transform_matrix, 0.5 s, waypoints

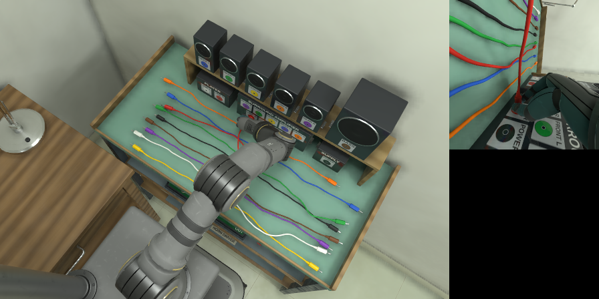R 591 76 36, 65 20 -73, -24 97 5, 0, tips 18 33 104, 14 51 106, 6 38 53. Base. Camera 111 -148 1062, 32 21 -92, 56 -83 0
matrix: -0.722 -0.237 0.651 0.591 -0.139 0.970 0.199 0.076 -0.678 0.053 -0.733 0.036; gripper: 0.000; thumb: 0.018 0.033 0.104; index: 0.014 0.051 0.106; middle: 0.006 0.038 0.053
base: 0.000 0.000 0.000

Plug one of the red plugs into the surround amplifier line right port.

matrix: -0.719 -0.232 0.655 0.588 -0.135 0.971 0.195 0.076 -0.682 0.052 -0.730 0.036; thumb: 0.016 0.048 0.097; index: 0.017 0.031 0.097; middle: 0.006 0.038 0.054
